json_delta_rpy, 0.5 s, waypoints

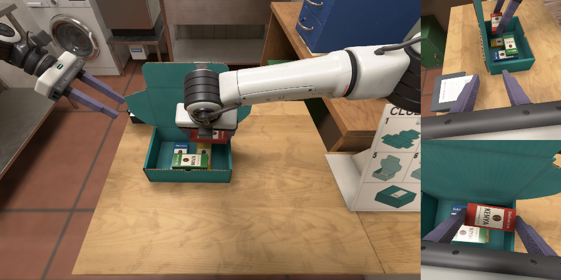R 509 4 118, 43 -3 -90, -7 -100 0, 107. L 565 271 174, -1 -71 -71, -100 2 0, 52. Base. Head 0 52. Camera 145 0 547, 62 0 -78, 0 -100 0

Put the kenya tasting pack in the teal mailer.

{"right": {"position": {"x": 11.1, "y": 57.2, "z": 3.1}, "rotation": {"roll": 0.3, "pitch": -0.5, "yaw": 0.5}, "grip": 0.80}, "left": {"position": {"x": -0.1, "y": 0.0, "z": 0.1}, "rotation": {"roll": -0.1, "pitch": 0.0, "yaw": 0.0}}, "base": {"forward": 0.5, "left": -0.2, "turn_left": 0.0}}
